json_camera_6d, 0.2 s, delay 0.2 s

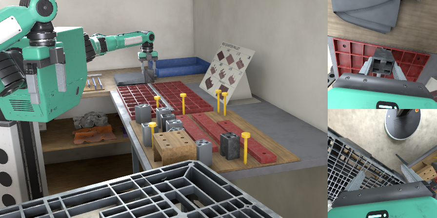R -288 -41 985, 4 95 29, 29 -29 91, 110. L -91 -223 2346, 4 96 29, 97 -10 20, 55. Base. Camera 576, -4 -95 -29
{"right": {"position": [-0.288, -0.041, 0.985], "rotation": [-0.956, -0.048, 0.288, 0.290, -0.293, 0.911], "gripper": 0.110}, "left": {"position": [-0.091, -0.223, 2.346], "rotation": [-0.223, -0.274, 0.936, 0.974, -0.101, 0.203], "gripper": 0.055}, "base": [0.000, 0.000, 0.000]}

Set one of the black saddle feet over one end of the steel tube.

{"right": {"position": [-0.288, -0.041, 0.985], "rotation": [-0.956, -0.047, 0.288, 0.289, -0.293, 0.911], "gripper": 0.110}, "left": {"position": [-0.090, -0.222, 2.345], "rotation": [-0.223, -0.274, 0.936, 0.974, -0.101, 0.203], "gripper": 0.045}, "base": [0.000, 0.000, 0.000]}
